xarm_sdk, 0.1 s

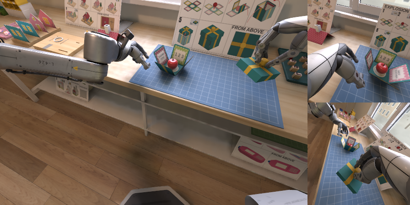R 461 -376 152, 4 16 -99, 83 54 12, 14, tips 16 35 134, 25 65 135, 7 66 136, -11 60 132. L 639 -34 50, 4 -70 -71, -100 -6 1, 24, tips 15 -23 122, 17 -79 124, 7 -47 80, -11 -44 71. Base. Head -5 51. Camera 130 -9 398, 63 -6 -77, -9 -100 0
right.set_servo_cartesian([460.8, -375.8, 152.4, 173.3, -6.3, 123.7])
right.set_gripper_position(112)
right.move_thumb(16.1, 35.3, 133.9)
right.move_index(25.4, 64.5, 135.0)
right.move_middle(6.7, 65.8, 135.7)
right.move_ring(-11.1, 60.1, 131.7)
left.set_servo_cartesian([639.1, -34.4, 50.2, 179.5, -44.7, -86.0])
left.set_gripper_position(194)
left.move_thumb(15.2, -23.0, 121.8)
left.move_index(16.8, -78.8, 123.5)
left.move_middle(6.6, -47.0, 80.4)
left.move_ring(-11.0, -43.6, 71.4)
base.move(0.0, 0.0, 0.0)
head.move(-5.3, 50.5)

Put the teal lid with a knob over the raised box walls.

right.set_servo_cartesian([493.2, -347.3, 152.4, 170.6, -8.0, 129.6])
right.set_gripper_position(1)
right.move_thumb(16.1, 50.3, 128.9)
right.move_index(23.4, 56.5, 133.0)
right.move_middle(5.7, 58.8, 132.7)
right.move_ring(-11.2, 60.9, 131.7)
left.set_servo_cartesian([639.3, -34.0, 49.9, 179.4, -44.7, -85.9])
left.move_thumb(15.1, -23.2, 121.8)
left.move_index(16.6, -78.8, 123.5)
left.move_middle(6.6, -47.0, 80.5)
left.move_ring(-11.0, -43.7, 71.0)
base.move(-0.1, 0.0, 0.0)
